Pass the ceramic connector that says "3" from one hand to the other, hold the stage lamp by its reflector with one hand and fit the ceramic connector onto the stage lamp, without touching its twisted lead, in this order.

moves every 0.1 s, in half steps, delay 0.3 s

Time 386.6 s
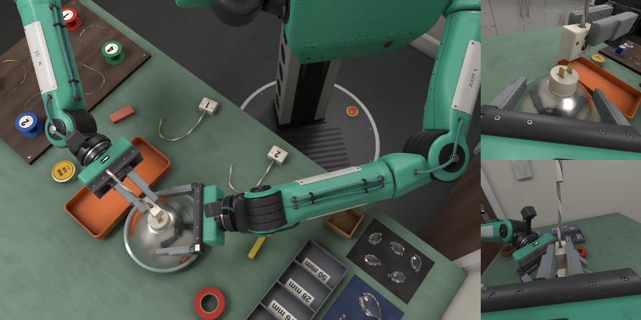C567 R458689309574511434433500426017e399643429 L457711307405532497497500600105e596702341

hold
L501498504500500500497
hold
L503498504500500500497
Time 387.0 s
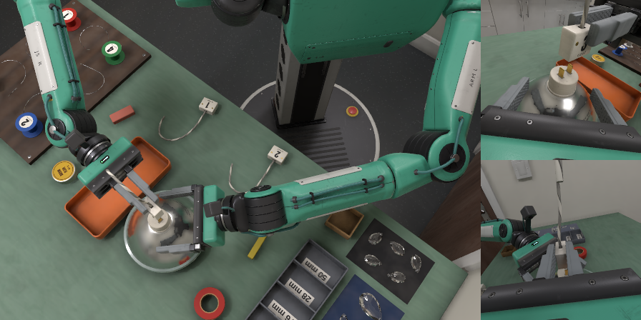C567 R458689309574511433433500426017e399643429 L457711307405532497497500600100e596702341

L502498502
L502498502500500500497
hold
L502500502500500500497
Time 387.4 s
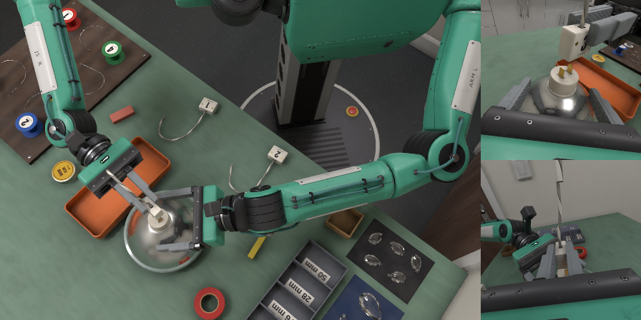C567 R458689309574511434433500426017e399643429 L457711307405532497497500600095e596702341

hold
hold
R502504500
R504510497498502498500
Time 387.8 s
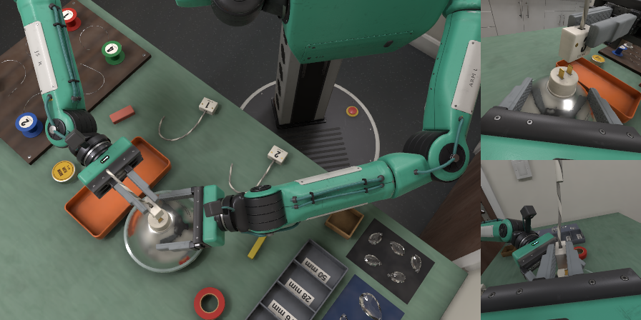C567 R458689309574511434433500426017e399643429 L457711307405532497497500600091e596702341

R504512497
R504512497498502498500
R502510498
R502506500
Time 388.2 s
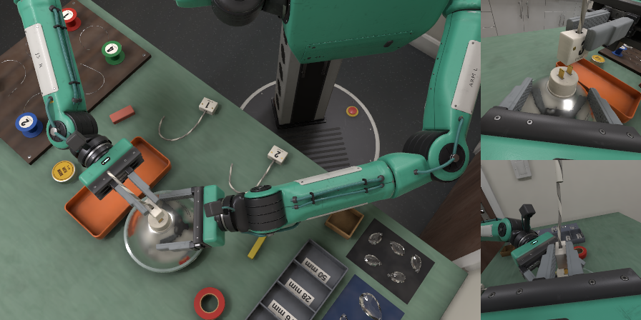C567 R458690308573510433433500426017e399645428 L457711307405532497497500600091e596702341

R500504502
R501504504
R502506502
R502506502
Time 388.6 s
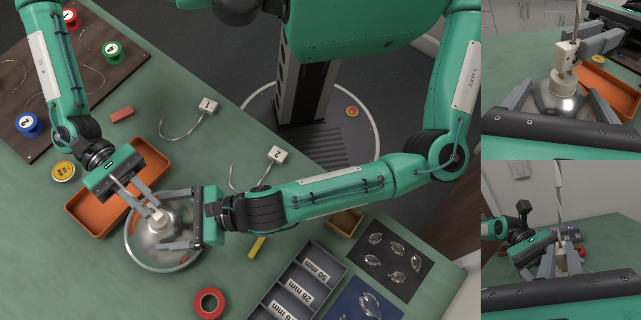C567 R458693308573509432432499427017e398646427 L457711307405532497497500600091e596702341

R502508502
R500510502
R500508502
hold
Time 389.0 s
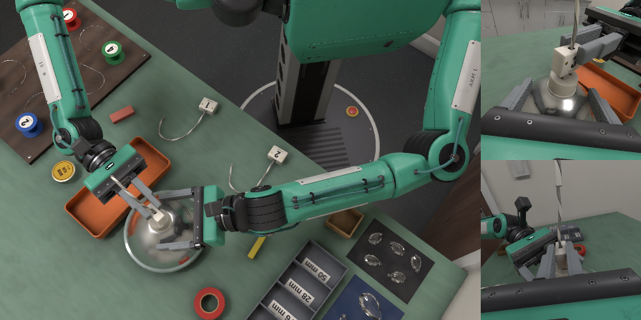C567 R458694308573509432432499427017e398647426 L457711307405532497497500600090e596702341

hold
R500510502502500502500 L500502502500500500497
R500518502 L500502502500500500496
R500522502505500503500 L500502502500500498508
R500524502 L500504502502500498508
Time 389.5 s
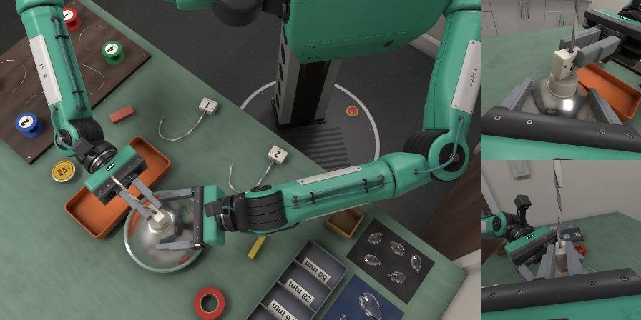C567 R458695308573509432432499427017e398648425 L457711307405532497497500600090e596702341

R500522500
R500524502
hold
hold
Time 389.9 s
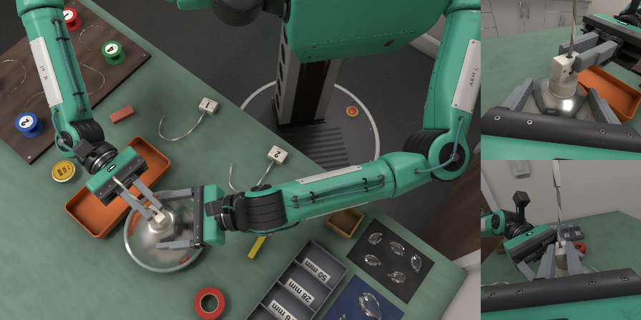C567 R458696308573508432432499426017e398648425 L457711307405531496496500600088e595702341

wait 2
R500514500
R500504500504502501500
R500498500
R502494502
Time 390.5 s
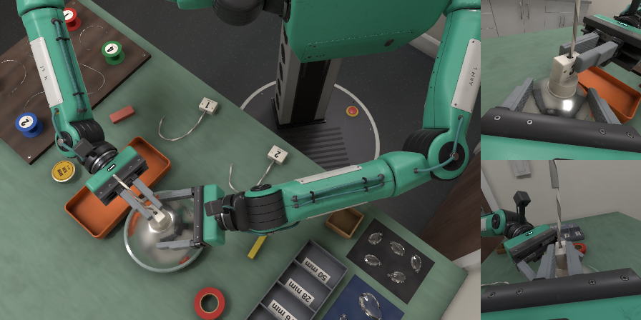C567 R458696308573508433432499426017e398648425 L457711307405531496496500600088e595702341

R502492502
hold
R501492504500500500500
L503504504498500498500
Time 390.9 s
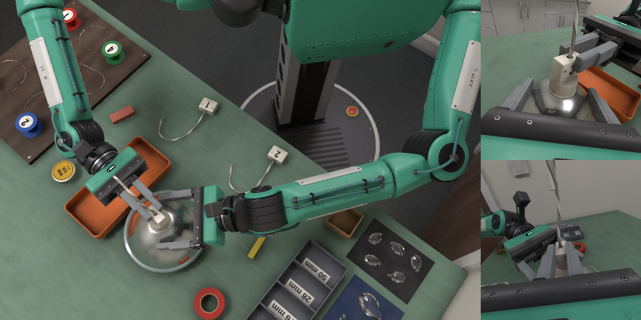C567 R458696308573509432432500427017e398648425 L457711307405531497497499600087e596702341

hold
hold
R502492502498500500523
hold
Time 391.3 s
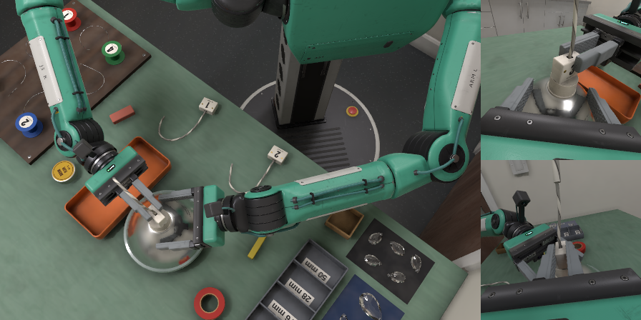C567 R458696308573510432432500427017e398647426 L457711307405531497497500600087e596702341

L502504502
R500502502
R495502507 L500504502500500498523
R488502514
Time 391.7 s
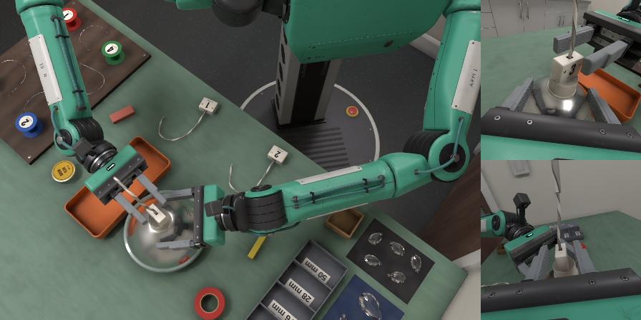C567 R458695308573510432432499427040e398647426 L457711307405531497497500600087e596702341

R475500526 L504498501
R463494540 L507484503
R452492549 L516468502500500498500e510478488
R449492554 L530450500501502496500e523462479
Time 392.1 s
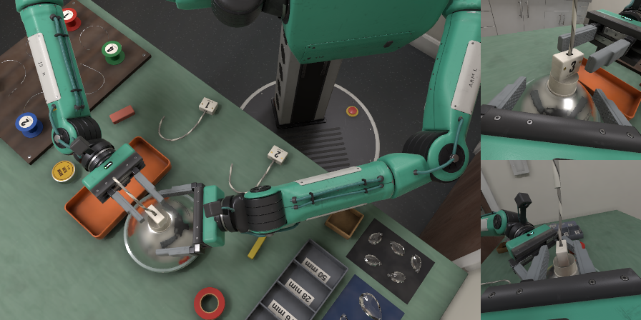C567 R455696310573510432432499427040e399646428 L457711307405532497497500600110e596702341

R453492551 L546438496501506490500
R460492542 L561432489499510480500
R470494531 L565434485498514472500
R481496521 L562440481497516468500
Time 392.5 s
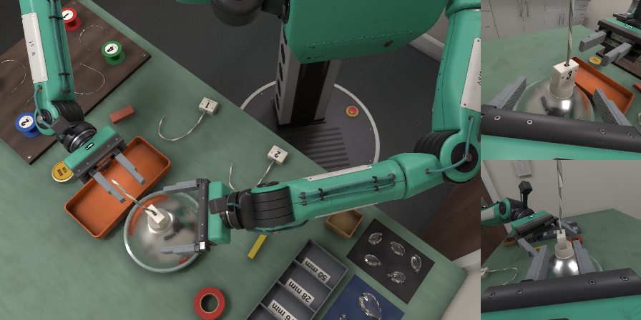C567 R444695321573510432432499427040e402640438 L463702306407536499499500600110e601694337

R490498512 L550452485500516472500
L537468489499512480500
L523480495498506486500
L512490498
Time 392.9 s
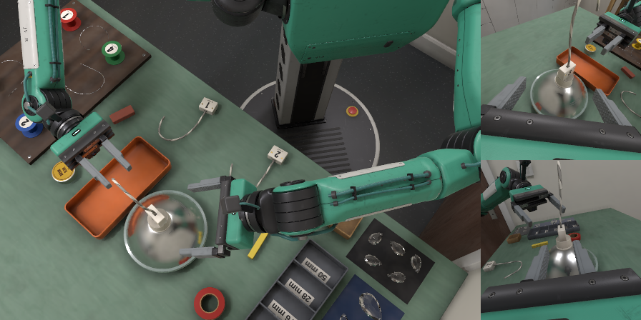C567 R439694325573510432432499427040e404638441 L476689302417555508509500600110e606679332

R503496504
hold
hold
hold
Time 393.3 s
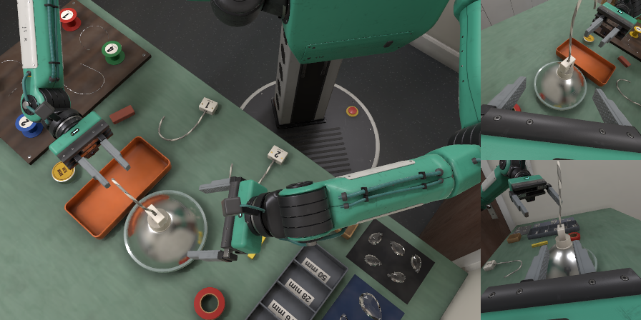C567 R439694326573510432432499427040e404638441 L478687301420560510512500599110e606675331

hold
L500500502
hold
hold
L502498502
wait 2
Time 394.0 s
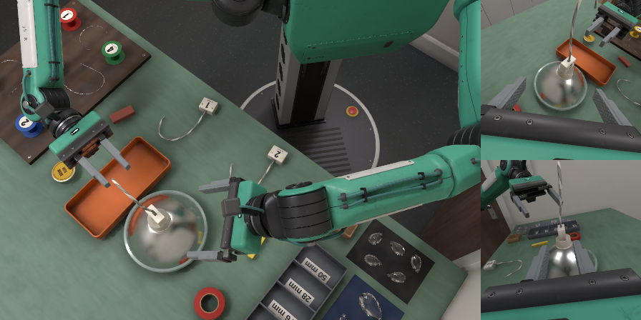C567 R439694326573510432432499427040e404638441 L478687301420560510512500599110e605675331

hold
hold
hold
hold
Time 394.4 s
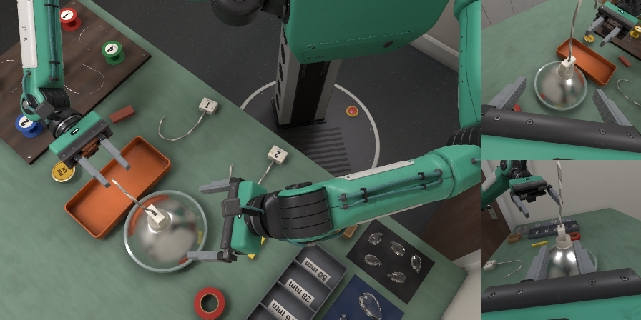C567 R439694326573510432432499427040e404638441 L478687301420560510512500599110e605675331

hold
hold
hold
hold
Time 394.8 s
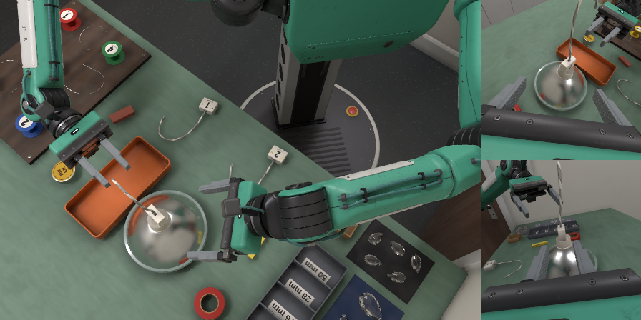C567 R439694326573510432432499427040e404638441 L478687301420560510512500599110e605675331

done
